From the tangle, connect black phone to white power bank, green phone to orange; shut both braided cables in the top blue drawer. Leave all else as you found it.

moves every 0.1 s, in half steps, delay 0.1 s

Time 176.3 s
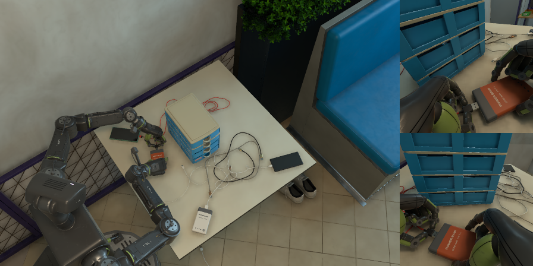C560 R443949471492584554598498519040t516510625i516585626m506545563r490543556l478542551e459913373 L440952491507588454401501489005t517467606i518441609m506454563r490457556l478458551e343896489

L498498490t501494497i502508496
L502498492t502493497i502509495
Lt502492496i502510494
L502498492t502490496i502511494
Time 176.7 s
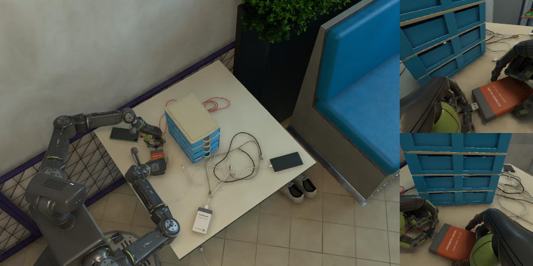C560 R443949471492584554598498519040t516510625i515585626m506545563r490543556l478542551e460913373 L440952491508588454401501486004t517467606i519441609m506454563r490457556l478458551e342896489

Rt497518498i502481498 Lt501489495i502512494
Li502512493
L502498494500502500500
R500506498500500500500 L502498496500506500500t502489494e510496502
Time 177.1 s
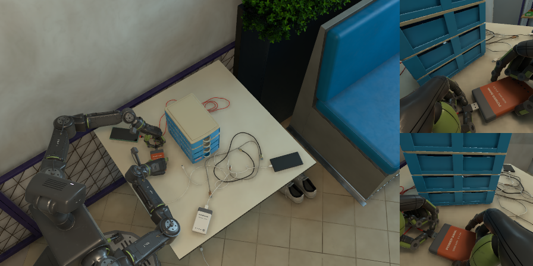C560 R443949470492584554598498519041t515509625i516585626m506545563r490543556l478542551e460913373 L440952491508588454401501486004t517467607i519441609m506454563r490457556l478458551e342896489

L504496500502510500500
L504496502502512502500
L502496504502512502500t502492496i502509495
L502496502502512500500t501493497
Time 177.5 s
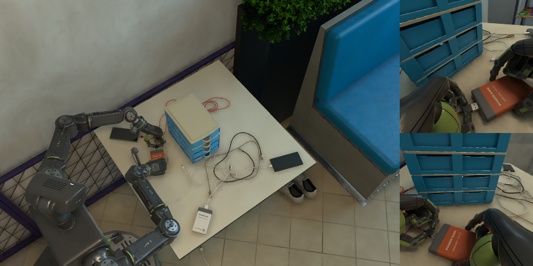C560 R443949470492584554598498518041t516509625i516584626m506545563r490543556l478542551e460913373 L440952491504589454400501492004t517467607i518441609m506454563r490457556l478458551e344896489

L502496500500512500500t500495498i501507497
L502496498500514500500
L502496496500514500500
hold
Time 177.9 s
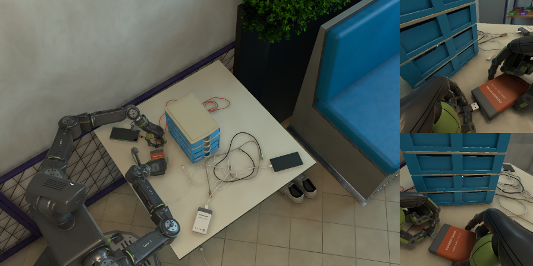C560 R443950470492584554598498518041t516509625i516584626m506545563r490543556l478542551e460913373 L441951491500589454400501502005t518467607i518441609m506454563r490457556l478458551e348896489

L500498496
L500498494
L500498494
L502498494t501494497i501507496
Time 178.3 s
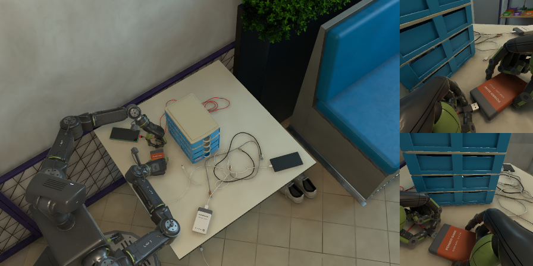C560 R443950470492584554598498518041t515509625i516584626m506545563r490543556l478542551e460913373 L441951491498589454400501505005t517467607i518441609m506454563r490457556l478458551e349897489

L504498494t501493496i501508495
L506500494t502492496i502509495
Lt502491496i502510494
L502498494500492500500t502490495i502511493
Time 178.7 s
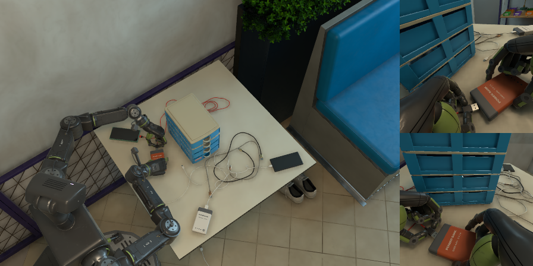C560 R443949470492584554598498518041t515509625i516584626m506545563r490543556l478542551e460913373 L441951491498589454400501505004t517467607i518441609m506454563r490457556l478458551e350897489

L500498494500484500500t502488494i502512492
L496498494500480500500
L496498494500480500500
L496498494500480500500
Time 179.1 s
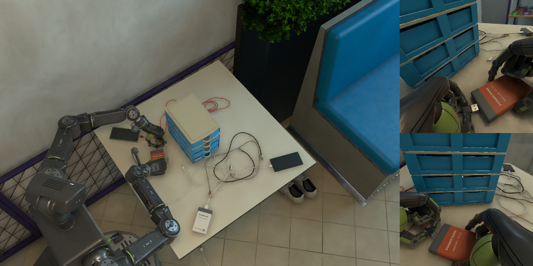C560 R443950470492584554598498518041t515509625i516584626m506545563r490543556l478542551e460913373 L441951491502589454400501496004t516467607i518441609m506454563r490457556l478458551e346896489

Rt499519498i501482498 L496498492500480500500
L496498492500484500500
L498498490500490500500
L498498488500494500500
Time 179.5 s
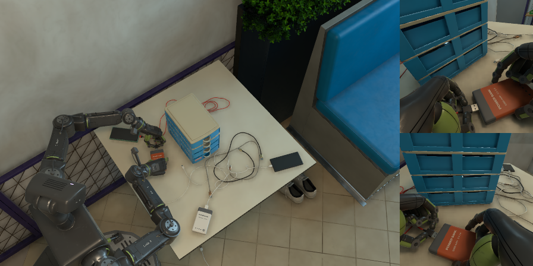C560 R443950470492584554598498518041t516509625i516585626m506545563r490543556l478542551e460913373 L440951490509589455402500482004t516467607i518441609m506454563r490457556l478458551e341895489

L498498486500496500500
L500500486
hold
hold
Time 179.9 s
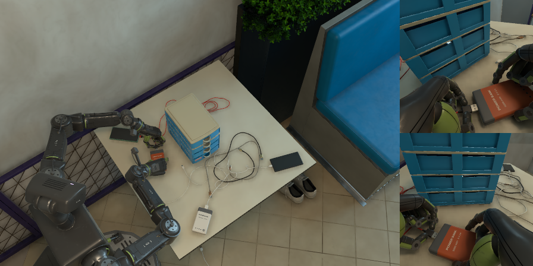C560 R443950470492584554598498518041t515509625i516584625m506545563r490543556l478542551e460913373 L440951490510589456402501478004t516467606i518441609m506454563r490457556l478458551e339894490

hold
hold
Lt504489495
hold
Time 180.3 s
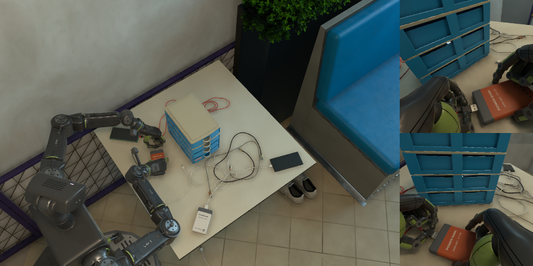C560 R443950470492584554598498518041t515509625i516584625m506545563r490543556l478542551e460913373 L440951490510589456402501478004t516467606i518441609m506454563r490457556l478458551e339894490

hold
hold
hold
hold
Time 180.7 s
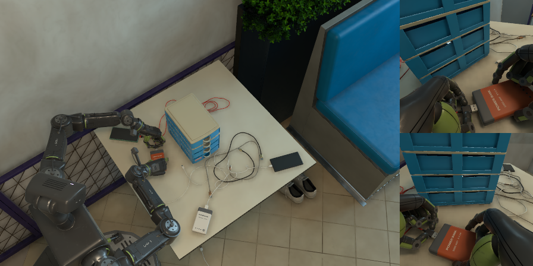C560 R443950470492584554598498518041t515509625i516584625m506545563r490543556l478542551e460913373 L440951490510589456402501479004t517467606i518441609m506454563r490457556l478458551e339894489

hold
R498506500 L500502488500498500500
R498506502t500529496i502473496 L502502486500496500500t504484492i504517489
Rt501534494i502467494 L502502484500494500500t504482490i504519487
